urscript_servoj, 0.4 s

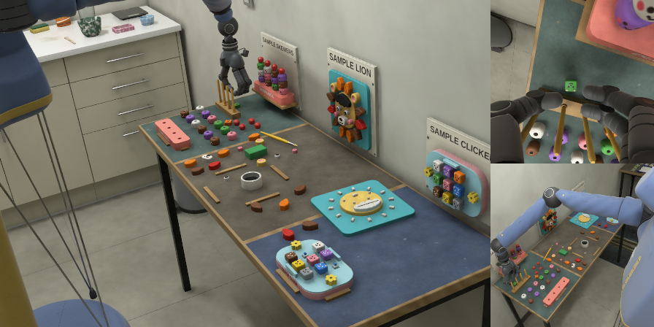R joints 91 15 -123 66 -61 14 -120, 921 -108 862, -2 1 -100, -10 -100 0, 27, tips 0 -25 158, 15 24 160, -15 24 160. Torso joints 824. Base. Camera -620 -1880 1735, 59 67 -45, 71 -70 -11
servoj([1.5892, 0.2569, -2.1416, 1.1558, -1.0579, 0.2513, -2.0879])
rq_move(210)
set_thumb([0.000, -0.025, 0.158])
set_index([0.015, 0.024, 0.160])
set_middle([-0.015, 0.024, 0.160])
set_torso([0.824])
set_base([0.000, 0.000, 0.0000])

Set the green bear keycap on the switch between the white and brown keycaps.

servoj([1.5407, 0.2329, -2.1585, 1.0990, -1.0303, 0.2573, -2.1220])
set_thumb([0.000, -0.026, 0.159])
set_base([0.000, 0.000, -0.0002])
